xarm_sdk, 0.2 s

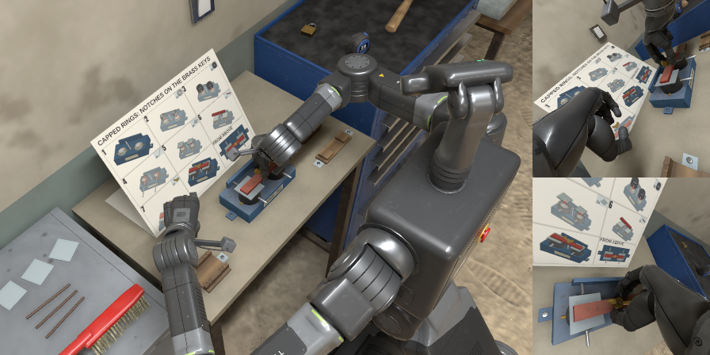R 434 -3 103, -1 2 -100, 80 -60 -1, 30, tips 14 24 124, 23 70 125, 6 69 125, -10 40 63, -21 39 57. L 450 226 120, 27 -31 -91, -62 67 -41, 9, tips 17 -30 106, 18 -64 108, 6 -44 74, -10 -40 66, -21 -39 59. Base. Camera -118 660 1157, 39 -48 -78, -77 -63 0
right.set_servo_cartesian([434.1, -3.4, 102.8, -179.2, -0.6, 53.0])
right.set_gripper_position(269)
right.move_thumb(14.4, 23.8, 124.4)
right.move_index(23.1, 69.5, 124.8)
right.move_middle(5.9, 68.9, 125.2)
right.move_ring(-10.1, 40.1, 62.6)
right.move_little(-21.4, 39.2, 56.9)
left.set_servo_cartesian([449.9, 225.8, 120.2, -155.8, -0.4, -137.7])
left.set_gripper_position(83)
left.move_thumb(17.5, -29.8, 106.4)
left.move_index(17.9, -64.3, 108.0)
left.move_middle(6.0, -44.0, 74.3)
left.move_ring(-9.8, -40.3, 66.1)
left.move_little(-21.2, -39.4, 59.4)
base.move(0.0, 0.0, 0.0)

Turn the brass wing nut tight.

right.set_servo_cartesian([433.9, -3.4, 103.0, -179.2, -0.6, 53.0])
right.set_gripper_position(271)
right.move_thumb(14.2, 23.6, 124.4)
right.move_index(23.0, 69.8, 124.8)
right.move_middle(5.9, 69.0, 125.2)
right.move_ring(-10.1, 40.6, 65.2)
right.move_little(-21.4, 39.4, 59.3)
left.set_servo_cartesian([449.7, 225.7, 120.3, -155.8, -0.3, -137.7])
left.set_gripper_position(81)
left.move_thumb(17.6, -29.8, 106.4)
left.move_index(18.1, -63.9, 108.0)
left.move_middle(6.0, -44.0, 74.2)
left.move_ring(-9.8, -40.4, 66.3)
left.move_little(-21.2, -38.6, 60.0)
base.move(0.0, -0.1, 0.0)
